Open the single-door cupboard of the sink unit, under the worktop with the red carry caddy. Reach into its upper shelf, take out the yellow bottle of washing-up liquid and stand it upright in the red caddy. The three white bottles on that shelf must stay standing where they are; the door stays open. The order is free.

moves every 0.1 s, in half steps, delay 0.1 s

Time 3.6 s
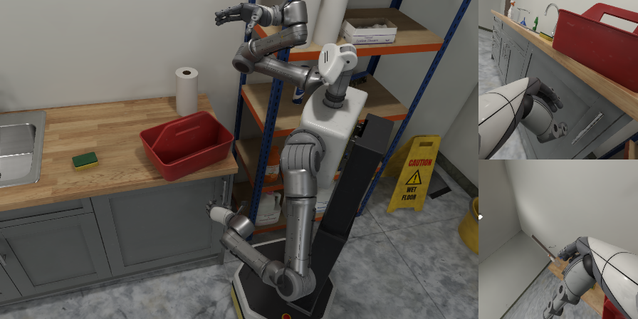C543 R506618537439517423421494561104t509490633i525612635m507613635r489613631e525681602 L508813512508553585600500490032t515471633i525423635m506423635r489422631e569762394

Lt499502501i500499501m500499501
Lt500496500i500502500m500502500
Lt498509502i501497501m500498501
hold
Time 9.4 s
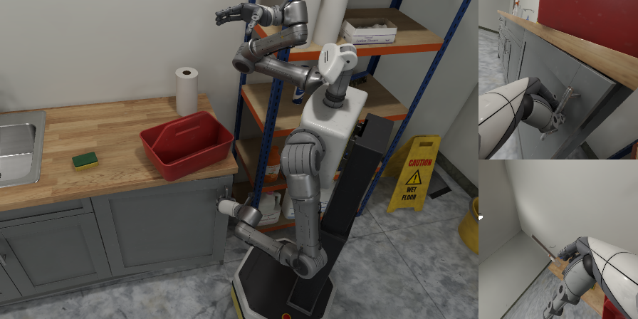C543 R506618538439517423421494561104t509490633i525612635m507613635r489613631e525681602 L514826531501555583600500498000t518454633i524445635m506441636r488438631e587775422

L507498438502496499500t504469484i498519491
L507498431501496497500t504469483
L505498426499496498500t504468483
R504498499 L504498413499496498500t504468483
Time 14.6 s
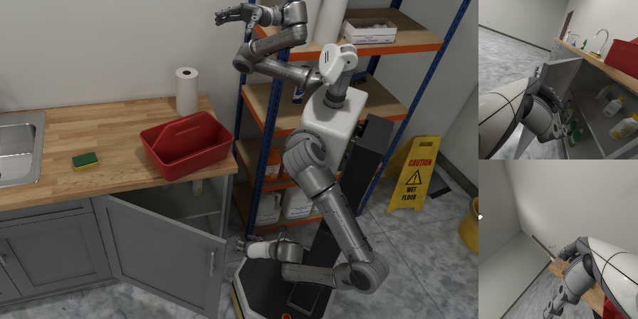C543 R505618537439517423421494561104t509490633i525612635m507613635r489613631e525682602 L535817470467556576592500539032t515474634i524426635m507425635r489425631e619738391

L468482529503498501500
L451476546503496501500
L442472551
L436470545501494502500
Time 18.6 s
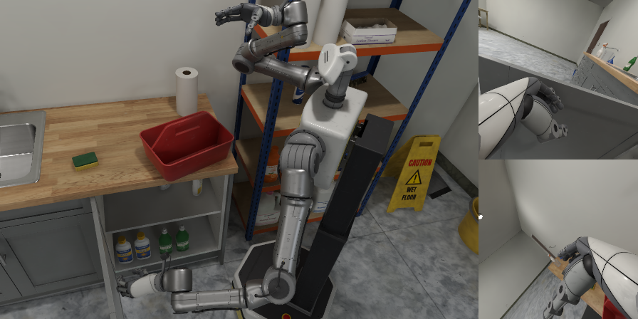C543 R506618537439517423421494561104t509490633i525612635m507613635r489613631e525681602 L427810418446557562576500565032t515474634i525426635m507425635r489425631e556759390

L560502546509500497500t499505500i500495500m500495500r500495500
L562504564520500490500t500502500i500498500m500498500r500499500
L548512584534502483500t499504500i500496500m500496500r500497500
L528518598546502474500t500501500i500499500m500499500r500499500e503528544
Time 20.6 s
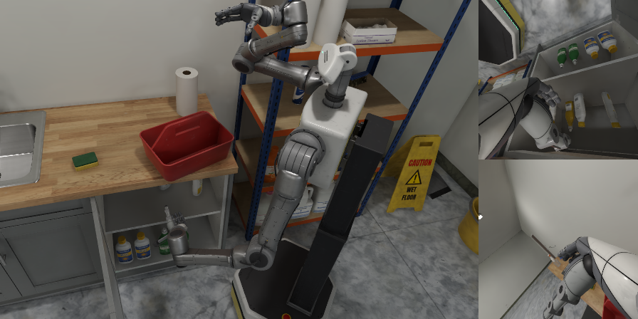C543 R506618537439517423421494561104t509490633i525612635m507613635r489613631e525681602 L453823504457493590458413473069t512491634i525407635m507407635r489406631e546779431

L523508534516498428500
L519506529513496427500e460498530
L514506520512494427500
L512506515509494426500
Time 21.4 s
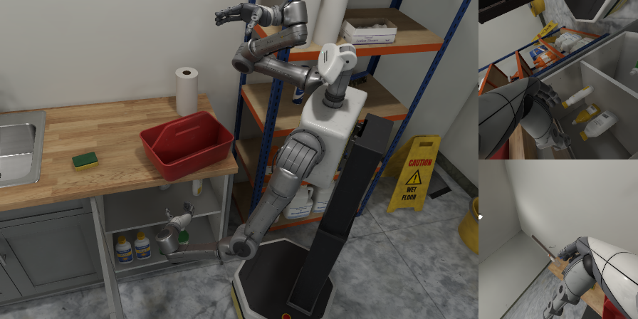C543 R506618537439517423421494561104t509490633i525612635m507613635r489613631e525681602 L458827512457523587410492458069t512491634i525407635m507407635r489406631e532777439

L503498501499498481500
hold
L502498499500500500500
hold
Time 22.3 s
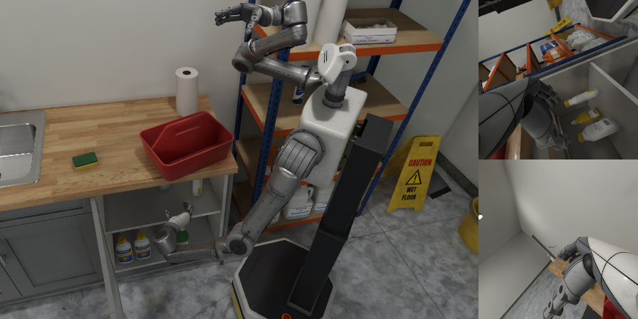C543 R506618537439517423421494561104t509490633i525612635m507613635r489613631e525681602 L458828512460528587410503457069t512492634i524406635m507408635r489406631e529777440

Lt497515499i493486499m501537458r500545456
Li495491498m502520460r502530452
Lr502509468
Lr501502487
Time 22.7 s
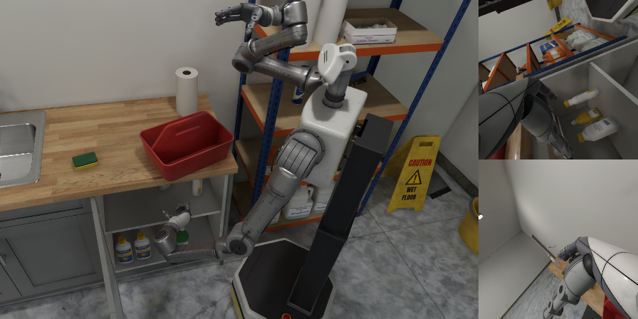C543 R506618537439517423421494561104t509490633i525612635m507613635r489613631e525681602 L458828512460528587410503457072t509509633i517390635m507452591r488456588e529777440

Lt500501500m500500497r500500494
Lr500499496
hold
R505500502
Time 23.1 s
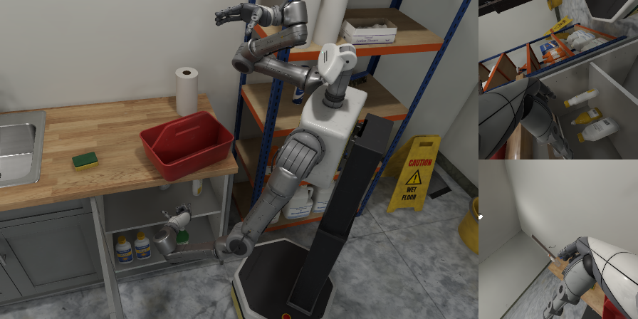C543 R506618537439517423421494561104t509490633i525612635m507613635r489613631e525681602 L458828512460528587410503457074t509510633i516388634m506453581r489457573e529777440

R505502502
R504506500e501514502 Le503510503
R504510500
R504512500e501520502 Le504518499
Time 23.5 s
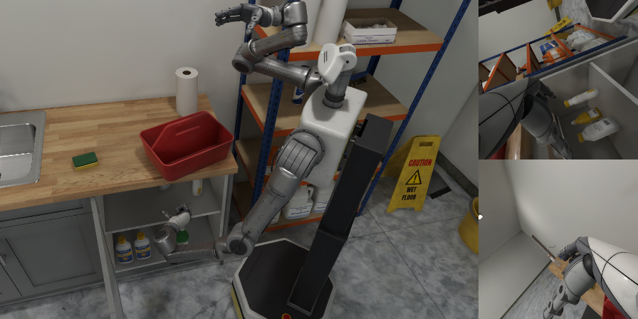C543 R506619538439517423421494561104t509490633i525612635m507613635r489613631e525682602 L458828512460528587410503457074t509510633i516388634m506453581r489456572e529777441

R504512500e501520502 Le503516497
R504518500e501526502 Le504522494
R505518502e501526504 L503494501e504522494
R505522502e501530504 Le504524494
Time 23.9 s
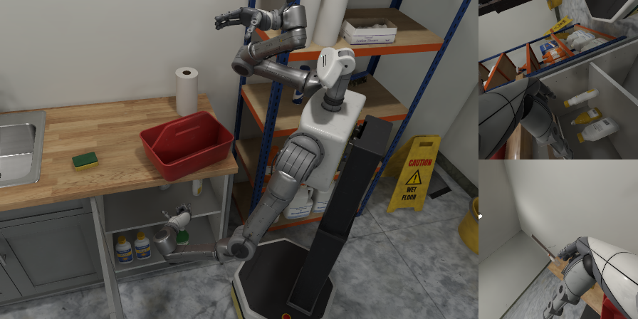C543 R506622537439517423421494561104t509490633i525612635m507613635r489613631e525685602 L458828512460528587410503457074t509510633i516388634m506453581r489456572e530781440

R505524502e501532502 Le504526494
R504528500e501536502 Le502530495
R503530501e501538502 Le504532494
R503532501e501540502 Le502534493
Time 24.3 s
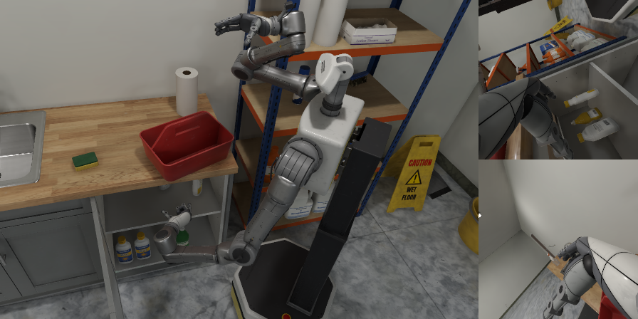C543 R506628538439517423421494561104t509490633i525612635m507613635r489613631e525691602 L458828512460529587410503457074t509510633i516388634m506453581r489456571e532787438

R504534500e501542502 Le502536493
R504538500e501544502 Le502538493
R504538500e501544502 Le502540493
R505540502e501548502 Le500540494
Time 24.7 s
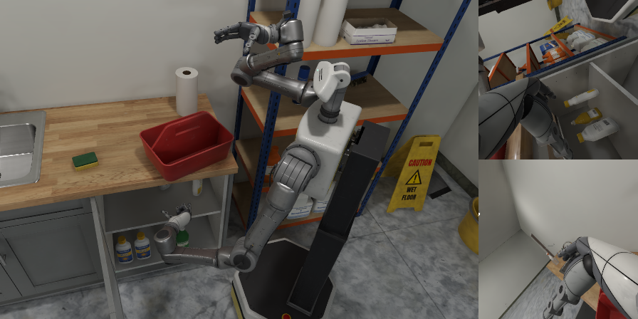C543 R506635537439517423421494561104t509490633i525612635m507613635r489613631e525698602 L458827512460529587410503457074t509510633i516388634m506453581r489456571e533794436

R505540502e501548504 Le500540494
R504542500e501550504 Le498540494
R504544500e501552502 Le498542494
R504546500e501554502 Le495542493
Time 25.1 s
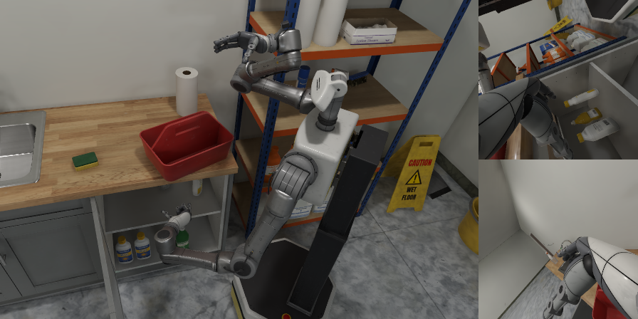C543 R506644537439517423421494561104t509490633i525612635m507613635r489613631e525707602 L458828512460529587410503457074t509510633i516388634m506453581r489456571e534803434

R503546501e501554504 Le495542493
R503548501e501554504 Le493542494
R505548502e501554502 Le494542496
R505548502e501556502 Le492540496
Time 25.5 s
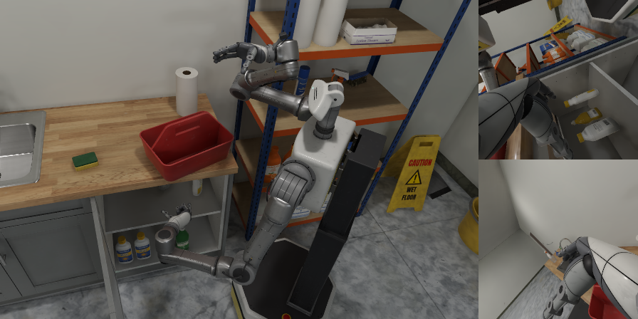C543 R505654537439517423421494561104t509490633i525612635m507613635r489613631e525717602 L458827512460529587410503457074t509510633i516388634m506453581r489456571e534811432

R504544500e501550502 Le492538496
R504540500e501546502 Le490538497
R504540500e501546502 Le490538495
R504540500e501546502 Le488538496
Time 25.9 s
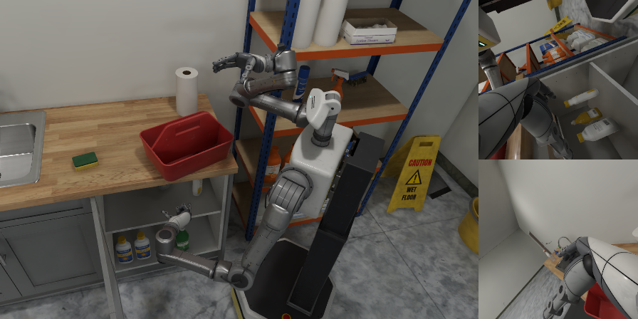C543 R506664537439517423421494561104t509490633i525612635m507613635r489613631e525726602 L458827512460529587410503457074t509510633i516388634m506453581r489456571e533819431

R504540500e501548502 Le488538496
R504540500e501548502 Le487538499
R503542501e501548502 Le487538499
R503544501e501550502 Le485538499
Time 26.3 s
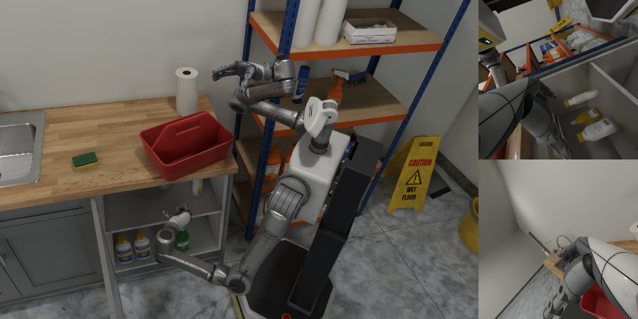C543 R506672537439517423421494561104t509490633i525612635m507613635r489613631e525735602 L458827512460528587410503457074t509510633i516388634m506453581r489456571e531827430

R503542503e501550502 Le484538497
R505542502e501548502 Le484538497
R504540500e501548502 Le482538498
R504540500e501546502 Le482538498
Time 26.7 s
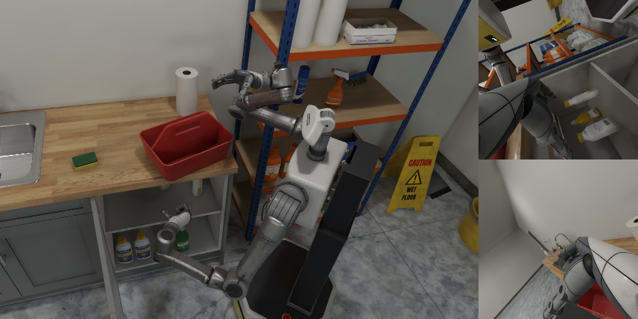C543 R506681538439517423421494561104t509490633i525612635m507613635r489613631e525744602 L458827512460528587410503457074t509510633i516388634m506453581r489456571e528835429

R504538500e501544502 Le481536501
R504538500e501544502 Le481536501
R503536501e501542502 Le481536501
R503532501e501540502 Le481532501
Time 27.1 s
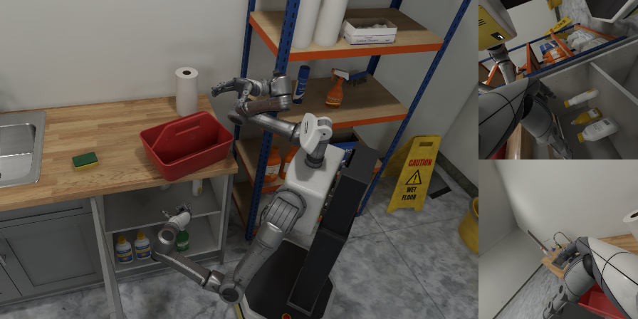C543 R506690537439517423421494561104t509490633i525612635m507613635r489613631e525753602 L458827512460528587410503457074t509510633i516388634m506453581r489456571e525843428

R503530501e500538500 Le483526500
R505528502e501534502 Le485522499
R504526500e501532502 L503500501e487520500
R504524500e501530502 Le488518502
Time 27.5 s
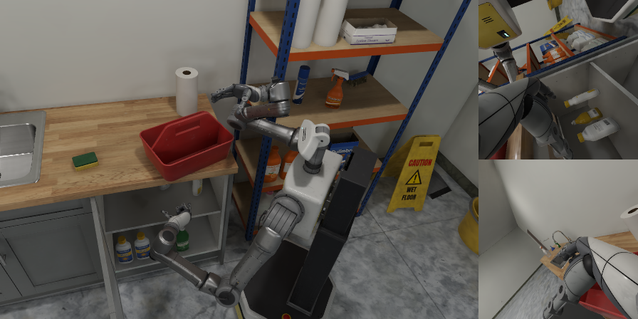C543 R506696537439517423421494561104t509490633i525612635m507613635r489613631e525759602 L458827512460528587410503457074t509510633i516388634m506453581r489456571e522849428

R503520501e501528502 Le488516502
R503518501e501526502 Le490514502
R504516500e501522502 Le490512502
R504512500 L502500499
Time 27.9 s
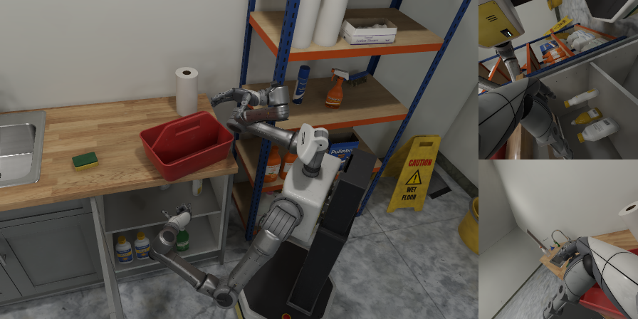C543 R506701538439517423421494561104t509490633i525612635m507613635r489613631e525764602 L458827512460528587410503457074t509510633i516388634m506453581r489456571e520852428

R504510500e501516502 Le494508500
R503506501
R503504501
hold
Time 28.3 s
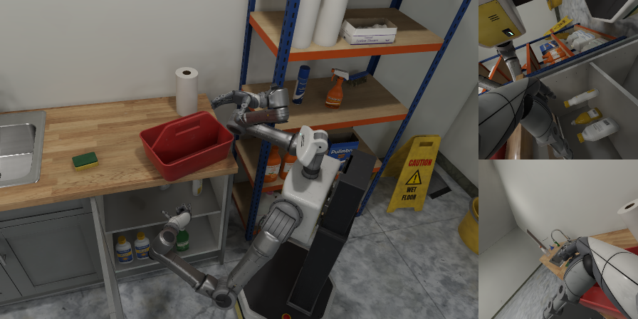C543 R506703537439517423421494561104t509490633i525612635m507613635r489613631e525766602 L458828512460528587410503457074t509510633i516388634m506453581r489456571e519854428

hold
hold
hold
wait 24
L499498522503500503500t501497500i500505501
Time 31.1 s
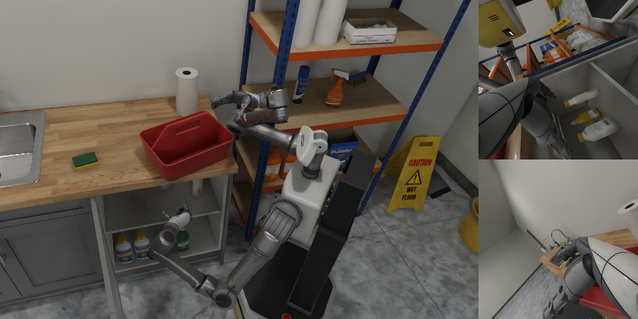C543 R506703537439517423421494561104t509490633i525612635m507613635r489613631e525766602 L458828512460528587410503457074t509510633i516388634m506453581r489456571e519854428

L496496546508500504500t501494501i500509502
L493496573513500506500t502491501i500510501
L491494586517500506500t502490500i500510500
L490496595520500508500t502490500i500510500e498518582
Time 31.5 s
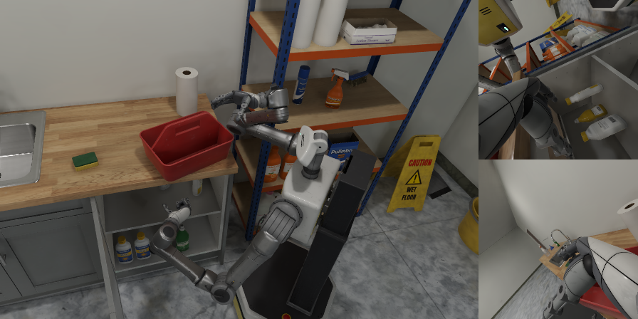C543 R506703538439517423421494561104t509490633i525612635m507613635r489613631e525766602 L457827522459521589409503458061t510502634i516398636m506453581r489456571e518855434

L489494598521498509500t502490500i500510500e498514586
L490496600519498510500t502490500i500504500e500510585
L491494602518500508500t501495500i500503500e497502578
L491494602517500506500t501496500i500504500e486494561
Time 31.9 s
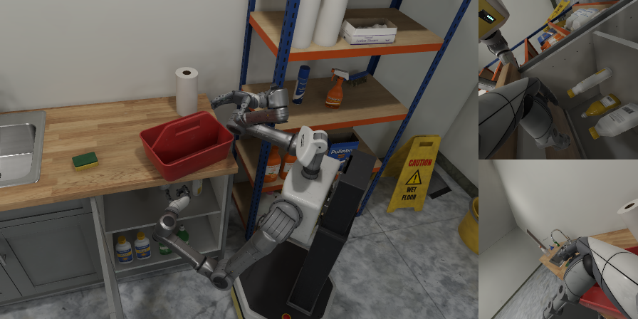C543 R506703537439517423421494561104t509490633i525612635m507613635r489613631e525766602 L454826542459506591409504458043t512489634i517408636m506453581r489456571e517858450

L490494600515500507500e475486543
L492496593513500506500t500497500m500500499e469480531
L491496586510500505500t501487499i501512499m500500497r500500498e466478530
L492496582507502502500t500499500i500501500m500501500r500501500e466476534
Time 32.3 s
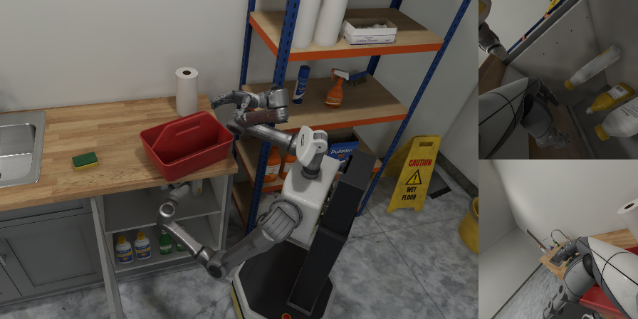C543 R506703538439517423421494561104t509490633i525612635m507613635r489613631e525766602 L452825562460495591409505460037t513486634i517413636m506452580r489456571e513855460

L493496579505502502500t500496500i500505500m500501500r500500499e464474537
L494496577503502501500t499506500i499494500m500500501r500500501e465472538
L494496575501502502500e463468539
L492494577500504500500e464464545
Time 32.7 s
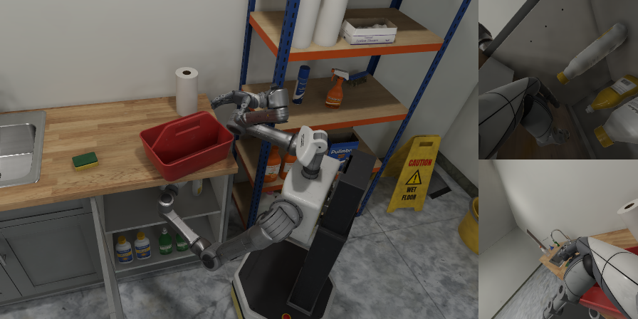C543 R506703538439517423421494561104t509490633i525612635m507613635r489613631e525766602 L450824579462492592408505462033t513483634i516415636m506453580r489457571e506850467

L492496577e462460546
L495498574497502499500
L497500572496502500500
L499502566496502500500
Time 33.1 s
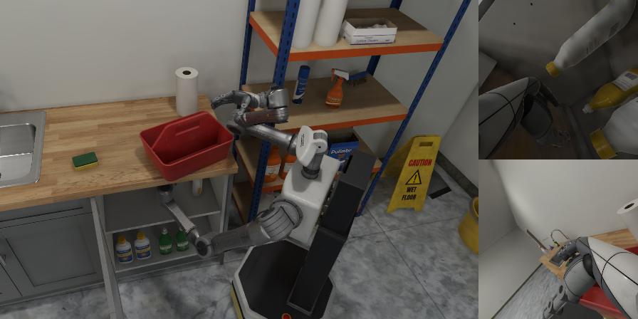C543 R506703538439517423421494561104t509490633i525612635m507613635r489613631e525766602 L449824595464493593407505464037t513486634i516412635m506453580r489457571e499843477

L501504559493502498500
L503506554490500497500
L504506552490500497500
L506508551490498497500
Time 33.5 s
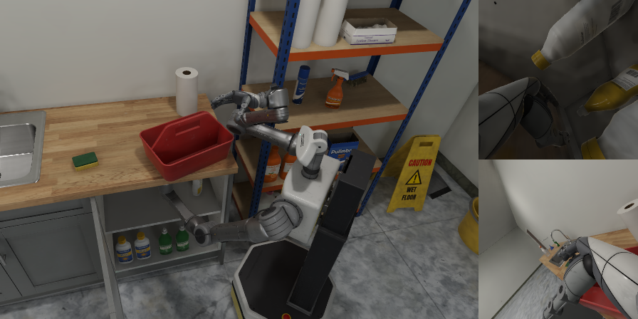C543 R506703538439517423421494561104t509490633i525612635m507613635r489613631e525766602 L448826607465498594406505465037t513486634i516412635m506453580r489457571e496837487

L508508550490500497500
L507508547490500497500
L504506539490500497500
L505502524
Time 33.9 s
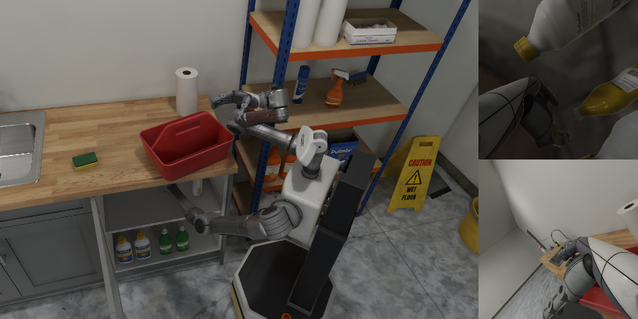C543 R506703538439517423421494561104t509490633i525612635m507613635r489613631e525766602 L449828617466504594406505465037t513486634i516412635m506453580r489457571e495831496

hold
hold
hold
hold
hold
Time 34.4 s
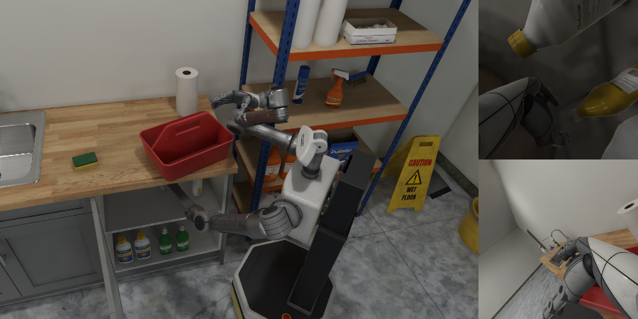C543 R506703538439517423421494561104t509490633i525612635m507613635r489613631e525766602 L450829619465506594406505465037t513486634i516412635m506453580r489457571e495829498

L501498497
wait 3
L502508510500496500500
L500518523500494500500
L499524532500492500500
L499524532500492500500t500499500i500501500
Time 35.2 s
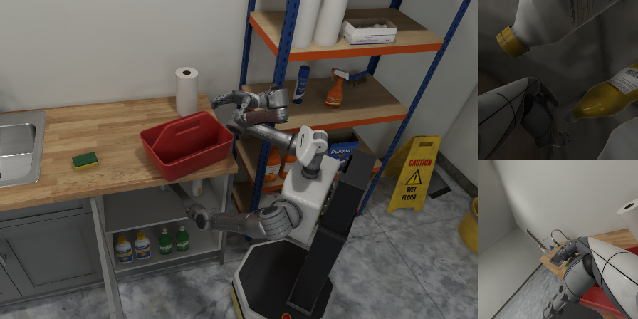C543 R506703538439517423421494561104t509490633i525612635m507613635r489613631e525766602 L449831623463506593407505463037t513486634i516412635m506453580r489457571e496829500

L499524532500492500500
L498522530500492500500
L498522530500492500500
L500520528500494500500e507474536
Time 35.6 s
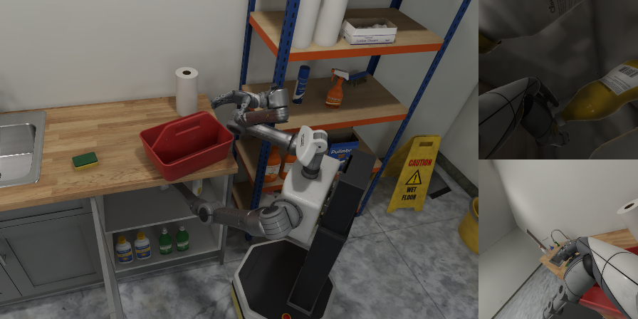C543 R506703538439517423421494561104t509490633i525612635m507613635r489613631e525766602 L448837629458506591409505458036t513485634i516413635m506453580r489457571e499826508

L500512517500496500500e502480523
Le500490511
hold
hold
hold
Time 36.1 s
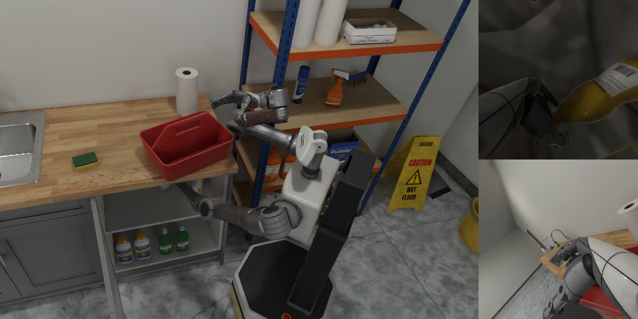C543 R506703538439517423421494561104t509490633i525612635m507613635r489613631e525766602 L448839633456506590410505456036t513485634i516413635m506453580r489457571e500823512

hold
Lt500499500i500504500
Lt500497500i500505500
Li500505500
Lt500497500i500505500
Lt500497500i500505500
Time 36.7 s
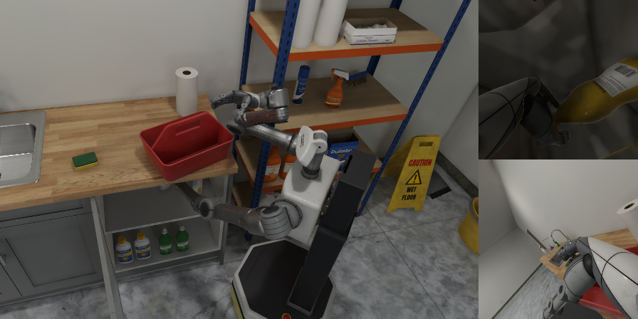C543 R506703538439517423421494561104t509490633i525612635m507613635r489613631e525766602 L448839633456506590410505456032t513483634i516418635m506453580r489457571e500823512

Li500505500
Lt501497500i500505500
Lt501497500i500505500
Lt501496501i500505500
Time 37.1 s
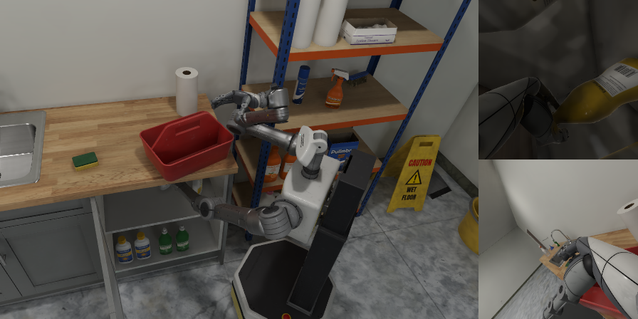C543 R506703538439517423421494561104t509490633i525612635m507613635r489613631e525766602 L448839633456506590410505456026t514480634i517423636m506453580r489457571e500823512

Li500505500
Lt501496500i500505500
Lt501494500i500505500
Lt501494500i500501500
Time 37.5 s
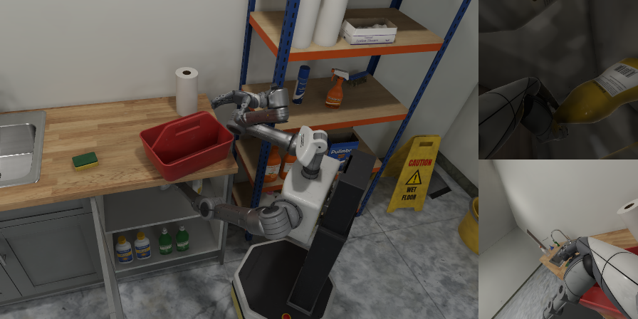C543 R506703538439517423421494561104t509490633i525612635m507613635r489613631e525766602 L448839633456506590410505456019t514476634i517428636m506453580r489457571e500823512

Lt501495500
Lt500495499i500509498
Lt501487496i502519494m500500497r500500497
Lt501485495i503521493
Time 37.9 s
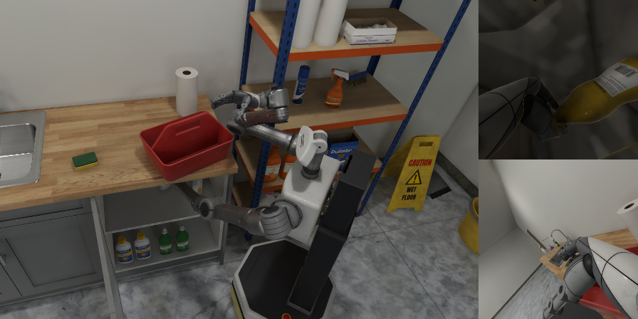C543 R506703538439517423421494561104t509490633i525612635m507613635r489613631e525766602 L448839633456506590410505456014t515471634i516430636m506453580r489457571e500823512

Lt501482495m500500497r500500497
L503492497t501480494i503520493m500500497r500500497
L505484496500504500500t502477493i504524492m500500497r500500497
L509478495500508500500t502475492i504525491m500500497r500500497
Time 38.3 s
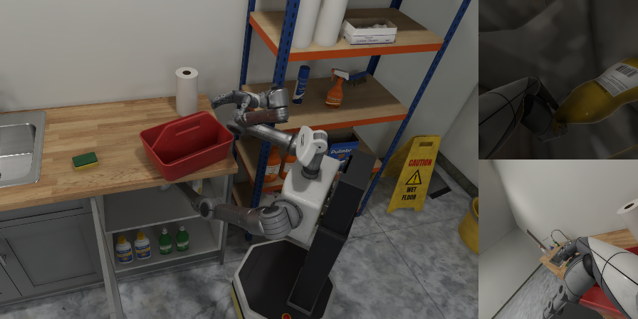C543 R506703538439517423421494561104t509490633i525612635m507613635r489613631e525766602 L448839633456506590410505456012t515470634i517433635m507453575r489456567e500823512

L510478492500510500500t501477492i504522491m500500497r500499497
L508476493500510500500t501476491i504520491m500500497r500499497
L510476492500510500500t501474489i504522489m500500497r500499497
L511478494500510500500t502472488i505522488m500500497
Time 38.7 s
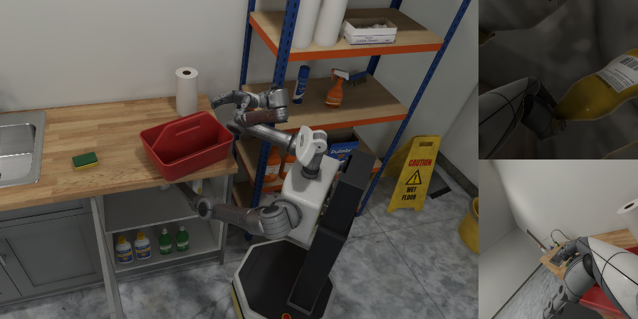C543 R506703538439517423421494561104t509490633i525612635m507613635r489613631e525766602 L449835632462506592408505462000t517463632i518443633m507452571r489455563e498822511

L511480494500510500500t502473488m500499498r500499498
L507484495t501474489i504522488
L505490496500504500500t501475489i504521489r500498499
Lt501475489
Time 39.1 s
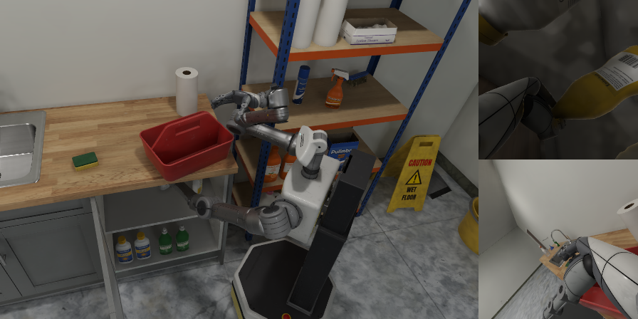C543 R506703538439517423421494561104t509490633i525612635m507613635r489613631e525766602 L451833631467506594406505467000t517461631i519444632m507451568r489454561e497820511

Lt501475489
Lt501475489m500501500
Lt501475489
Lt501475489
